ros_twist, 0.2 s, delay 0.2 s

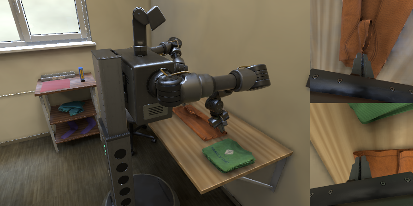R 500 -135 40, 43 0 -91, -91 0 -43, 3. L 431 188 77, 36 0 -93, -93 0 -36, 3. Base. Camera -261 -863 723, 36 82 -45, 91 -41 -1

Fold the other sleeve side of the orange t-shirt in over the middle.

right_twist: {linear: {x: -0.003, y: -0.001, z: -0.022}, angular: {x: 0.00, y: -0.10, z: 0.00}}
right_gripper: {position: 0.000}
left_twist: {linear: {x: -0.018, y: 0.002, z: -0.064}, angular: {x: 0.01, y: -0.10, z: 0.00}}
left_gripper: {position: 0.000}
cmd_vel: {linear: {x: 0.000, y: 0.000}, angular: {z: 0.00}}
